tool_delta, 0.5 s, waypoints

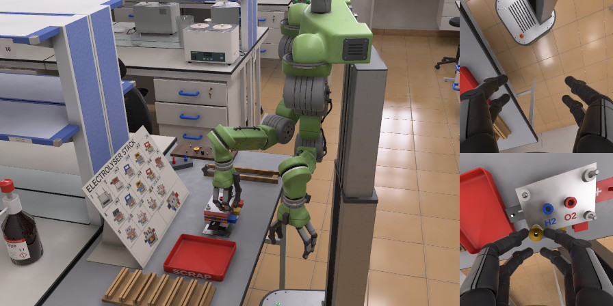R -38 954 1387, 6 100 -3, 51 0 86, 21, tips 19 -19 147, 18 19 146, -18 13 146, -18 -13 146. L 154 946 1161, 0 100 0, 79 0 -62, 93, tips 18 54 147, 18 -54 147, -18 -55 146, -18 55 147. Base. Camera 1076, -2 48 88, 100 4 0

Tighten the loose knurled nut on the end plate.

R510484499509499629482t500524490i500468485m500476488r500524488 L500500500500500500501t500500500i500499500m500499500r500501500 B500500500
